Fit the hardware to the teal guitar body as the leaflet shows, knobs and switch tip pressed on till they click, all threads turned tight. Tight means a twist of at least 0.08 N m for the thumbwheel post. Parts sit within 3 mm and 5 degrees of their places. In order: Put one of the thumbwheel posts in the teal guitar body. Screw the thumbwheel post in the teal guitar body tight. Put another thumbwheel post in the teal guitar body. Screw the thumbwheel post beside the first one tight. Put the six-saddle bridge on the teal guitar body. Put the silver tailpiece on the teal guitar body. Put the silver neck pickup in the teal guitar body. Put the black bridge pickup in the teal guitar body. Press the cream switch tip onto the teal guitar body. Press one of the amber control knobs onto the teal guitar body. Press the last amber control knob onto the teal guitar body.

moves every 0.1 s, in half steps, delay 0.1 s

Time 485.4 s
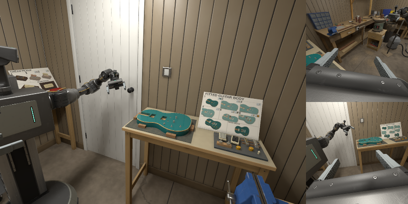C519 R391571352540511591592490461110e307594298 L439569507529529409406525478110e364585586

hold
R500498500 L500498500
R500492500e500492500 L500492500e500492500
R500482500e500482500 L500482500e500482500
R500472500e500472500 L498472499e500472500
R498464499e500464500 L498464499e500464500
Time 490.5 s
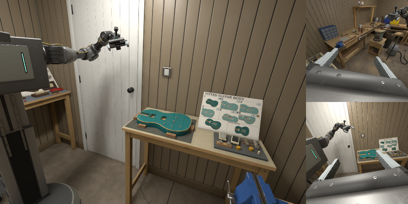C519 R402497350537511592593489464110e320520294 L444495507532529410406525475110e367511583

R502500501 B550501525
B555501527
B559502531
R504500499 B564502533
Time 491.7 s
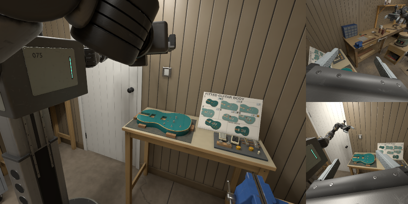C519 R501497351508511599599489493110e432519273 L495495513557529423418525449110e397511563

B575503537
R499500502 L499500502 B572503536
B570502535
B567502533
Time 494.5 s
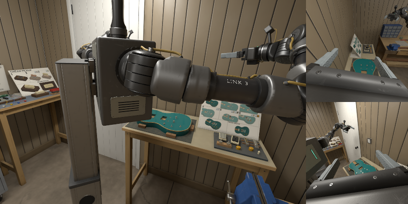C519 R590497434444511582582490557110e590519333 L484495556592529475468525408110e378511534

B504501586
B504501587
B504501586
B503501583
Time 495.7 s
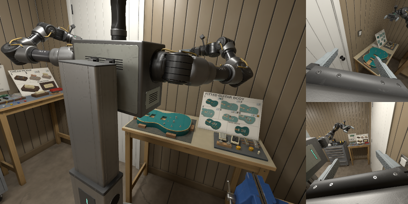C519 R543497515405511529528490596110e607519434 L384495543587529539533525409110e316511462

B501501531
R503500497 L502498499 B500501523
B500501513
R505500497 L506498502
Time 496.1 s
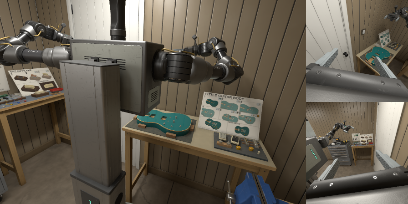C519 R535497522403511521520489597110e604519448 L373495538584529546540525412110e312511449

hold
L504500501
hold
hold
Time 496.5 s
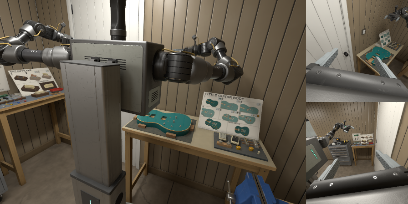C519 R535497522403511521520489597110e604520449 L373495537584529546540525412110e311510448

hold
R500504500498502499460 B500500500
R503512503494504498460
R510532509485508494460
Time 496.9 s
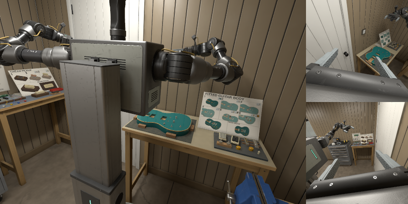C519 R534497522403512521520490597110e604520449 L373495537584529546540525412110e311510448

R517556513474512489460
R525582517461520483460
R535602517453528481460
R544616514447532480471
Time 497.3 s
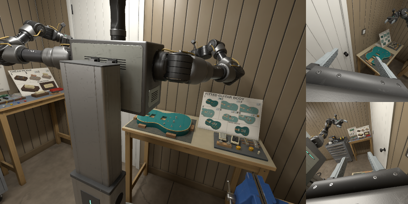C519 R538509524407524527530507595056e605520448 L373495537584529546540525412110e311510448

R552618506447534480500
R560622499447536480500e517500465
R564622492449538480500e520498462
R571620483451540481500e523492459
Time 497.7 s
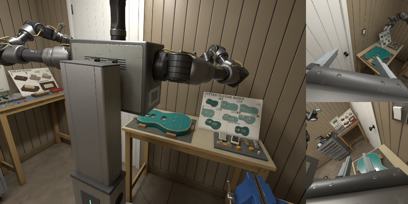C519 R548532526419546535553533578034e608521443 L373495537584529546540525412110e311511448

R576620477451542481500e518500461
R581616468453544481500e519500459
R583618460453544483500e518496461
R585610452457544484500
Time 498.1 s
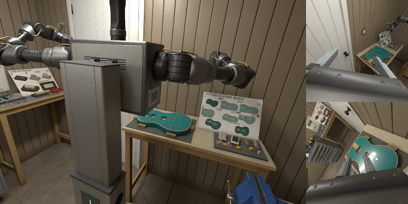C519 R563556521436567538576546546034e612521435 L373495537584529546540525412110e311511448

R585606444459544483500e517502461
R585602438461544482500e515502458
R585598429461546482500e514502456
R584594423463546484500e514500456
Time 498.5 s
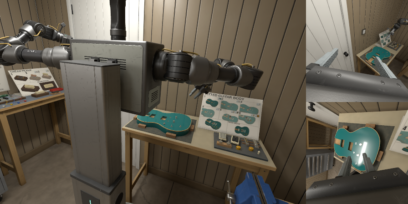C519 R580576510455583533589545509034e615521427 L373495537584529546540525412110e311510448

R582588416465546485500e514496456
R581584412467544483500e512500456
R581580404470544482500e511506451
R577576398470544482500
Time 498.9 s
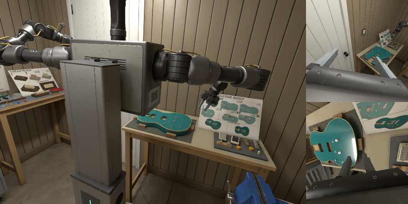C519 R595593493473593524590533472034e618521418 L373495537584529546540525412110e311511448

R574570393472544482500
R567564394474542483500
R561556396475540483500
R552546404479536486500
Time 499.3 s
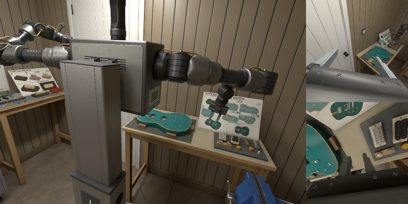C519 R609607473490599511580515442034e619524408 L373495537584529546540525412110e311510448

R542536418483530487500
R531526438488522491500
R518518457492514492500
R511510474495508495500
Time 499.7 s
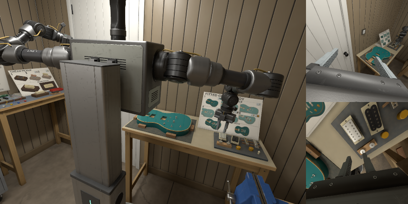C519 R617614458498600502568503427034e620525401 L373495537584529546540525412110e311510448

R505504489
R501502496
hold
hold
hold
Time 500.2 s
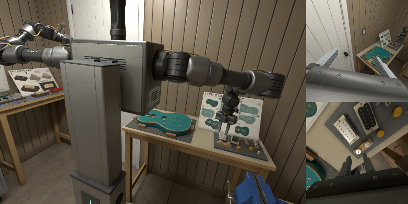C519 R618615456500600500567500426034e620525399 L373495537584529546540525412110e311510448

R499512498
R497526495498500501500
R497546489
R497556489
R498558491500502500500
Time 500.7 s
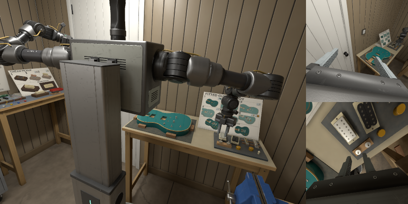C519 R617619455500600499567500426034e620527400 L373495537584529546540525412110e311510448

R499548496
R501536498
R499526498
R500514500
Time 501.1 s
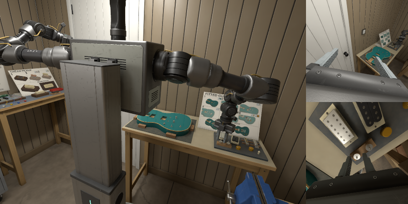C519 R617629453499600499566500425034e619531401 L373495537584529546540525412110e311510448

hold
hold
R500500500500500500475
hold
hold
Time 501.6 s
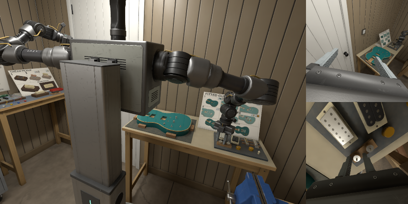C519 R617631453500600499566500425034e619532401 L373495537584529546540525412110e311510448

hold
hold
hold
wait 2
R500486500
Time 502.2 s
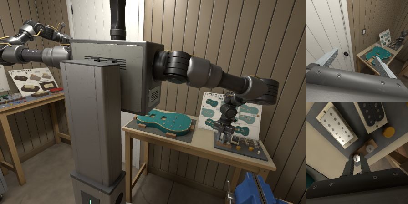C519 R617631453500600499566500425019e619532401 L373495537584529546540525412110e311510448

R500468500
R499438502
R497418503500496500500
R488420513500484500500e506464500
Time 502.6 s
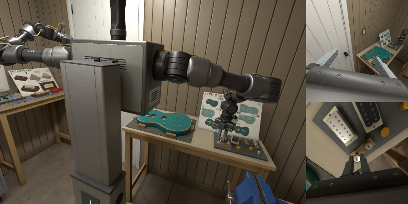C519 R617623454500600500566500425019e619530400 L373495537584529546540525412110e311510448

R472442526500468500500e505464522
R449472551500446500500e500474556
R429490574500428500500e494480587
R412500591500416500500e485484612
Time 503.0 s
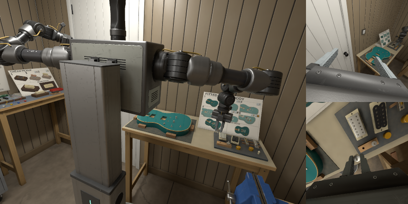C519 R612613458500600500580500439019e620523403 L373495537584529546540525412110e311510448

R404500599500412500500e476486622
R398498603500410500500e464494629
R396498603500410500500e453502630
R397498601500412500500e447498623
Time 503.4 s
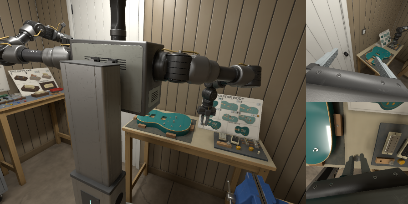C519 R592613479500600500600500500019e616521426 L373495537584529546540524412110e311511448

R399500602502412501500
R400500604502412501500
R398500603500410500500
R399500602500410500500
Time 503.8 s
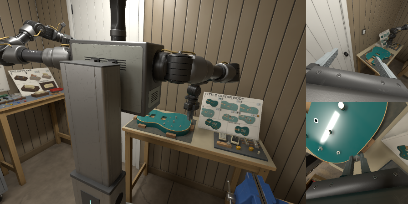C519 R573613499500600500582500557019e604521449 L373495537584529546540525412110e311511448

R399498602500410500500
R407498593502412501500
R416500583502412501500
R435500566502418499500
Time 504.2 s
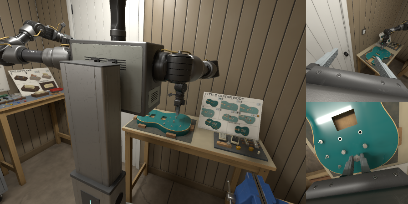C519 R553613518500600500536500593019e585520470 L373495538584529546540525412110e311511448

R449502553501426498500
R468508535501444498500
R478518521500462500500
R492528508500482500500
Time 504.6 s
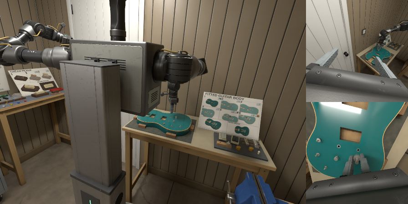C519 R544614528501600500491500600019e571518479 L373495537584529546540525412110e311511448

R497532503499492502500
R502524501
R502514501502500501500
R501506498
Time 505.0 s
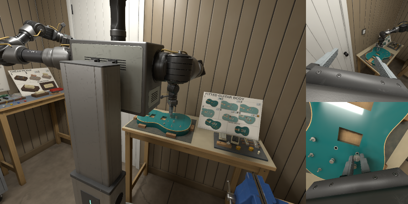C519 R543619529500600500485500599019e568521481 L373495537584529546540525412110e311511448

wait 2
R500500500
hold
R500502500
R501506502498500499500
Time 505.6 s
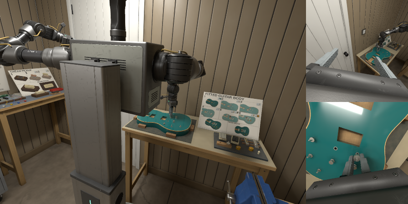C519 R543620528500600501485499599019e568522480 L373495537584529546540525412110e311511448

R503510503
R503512503
R502512501
R500512500
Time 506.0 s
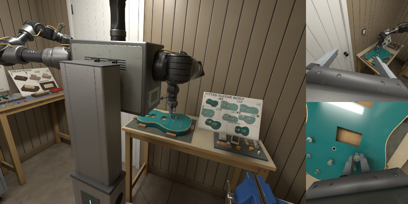C519 R544622529501600500486500599019e567523481 L373495537584529546540525412110e311511448

R501510498
R500510500
R500514500
R500510500
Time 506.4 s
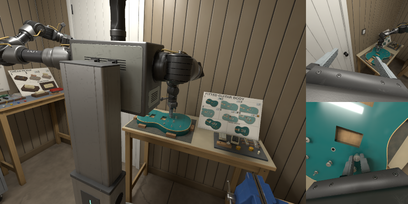C519 R544624529501600500485500599019e566524481 L373495537584529546540525412110e311511448

R500506500
hold
hold
hold
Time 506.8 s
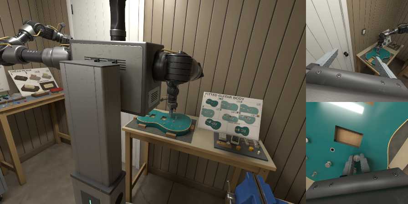C519 R544625529501600500485501599019e566525481 L373495537584529546540525412110e311511448

R500502500500506500500
R500502500500516500500
R500502500500538500500
R500502500502564501500
R500502500502590501500
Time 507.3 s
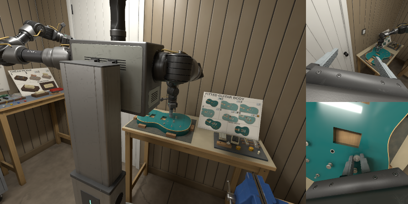C519 R544625529501600499492501600019e566526481 L373495537584529546540525412110e311511448

R499502502500606500500
R499502502500614500500
R499502502502618501500
R499502502502618501500
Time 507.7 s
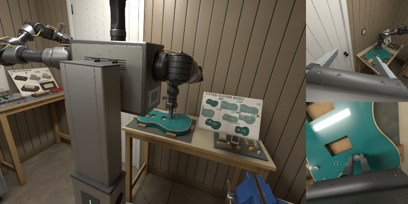C519 R544625529501600499557501582019e567530480 L373495537584529546540525412110e311511448

R499502502502618501500
R499502502500618500500e499510496
R499502502500618500500e498502499
R501502502500618500500e500498500
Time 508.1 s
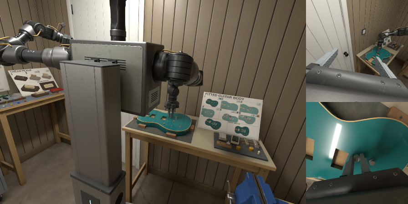C519 R544625528500600499596500527019e567534478 L373495537584529546540525412110e311511448

R501502502500616500500e502502499
R501502502500616500500
R501502502501616498500e503498497
R501502502500616500500
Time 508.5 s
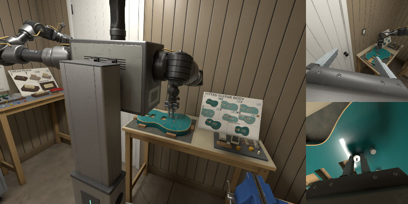C519 R544625528499600499582500443019e568535478 L373495537584529546540525412110e311510448

R501502502500616500500e502498499
R501502502500616500500e499498502
R503502503501618498500
R504502501500616500500e502502499
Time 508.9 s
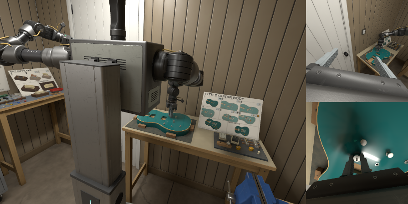C519 R544625529499600500520500402019e568534478 L373495537584529546540525412110e311510448

R504502501500616500500
R504502501500616500500e499496504
R502502501500616500500
R502502501500616500500e499494502
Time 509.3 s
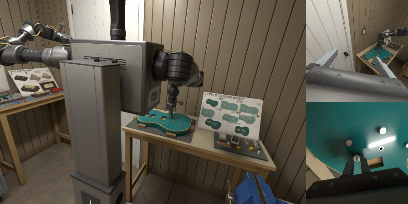C519 R544625529499600501445500416019e568535477 L373495537584529546540525412110e311510448

R502502501500616500500e497498503
R502502499500618500500e497498505
R502502499500614500500e497502503
R502502499500594500500
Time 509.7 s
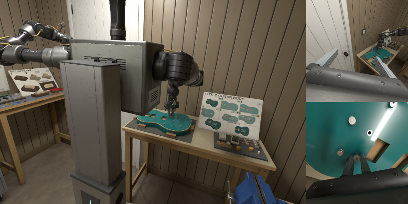C519 R544625529500600501402501480019e568535478 L373495537584529546540525412110e311510448

R502502499500570500500
R501502498500540500500
hold
hold
